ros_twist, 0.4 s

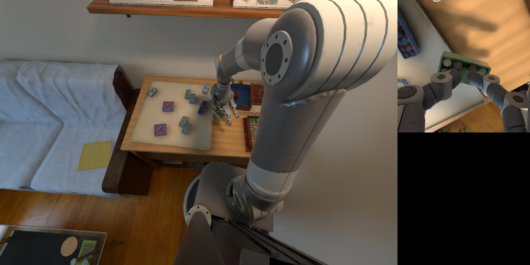R 482 171 165, -2 -3 -100, -46 -89 4, 7, tips 0 -16 175, 30 103 174, 0 15 177, -30 95 176. Base. Camera 1 172 789, 44 11 -89, 24 -97 0

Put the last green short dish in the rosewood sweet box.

twist: {linear: {x: 0.048, y: -0.297, z: 0.062}, angular: {x: -0.01, y: -0.01, z: -0.51}}
gripper: {position: 0.000}
thumb: {thumb_x: 0.000, thumb_y: 0.000, thumb_z: 0.000}
index: {index_x: 0.000, index_y: 0.000, index_z: 0.000}
middle: {middle_x: 0.000, middle_y: 0.000, middle_z: 0.000}
ring: {ring_x: 0.000, ring_y: 0.000, ring_z: 0.000}
cmd_vel: {linear: {x: 0.000, y: 0.000}, angular: {z: 0.000}}
